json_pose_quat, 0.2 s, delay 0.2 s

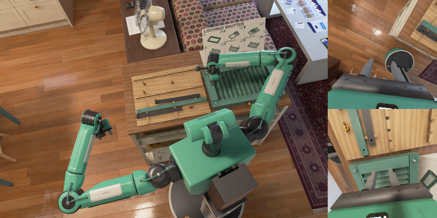R 524 -304 119, -1 0 -100, 96 -29 -1, 34. L 424 420 269, 0 0 -100, -1 -100 0, 52. Base. Camera -218 244 1504, 45 -12 -88, -43 -90 -10
{"right": {"position": [0.524, -0.304, 0.119], "rotation": [0.003, -0.804, -0.594, 0.002], "gripper": 0.034}, "left": {"position": [0.424, 0.420, 0.269], "rotation": [0.000, -1.000, 0.005, 0.001], "gripper": 0.052}, "base": [0.000, 0.000, 0.000]}

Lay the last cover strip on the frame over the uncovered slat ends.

{"right": {"position": [0.517, -0.189, 0.121], "rotation": [-0.003, -0.804, -0.594, 0.004]}, "left": {"rotation": [-0.001, -1.000, 0.005, 0.001]}}
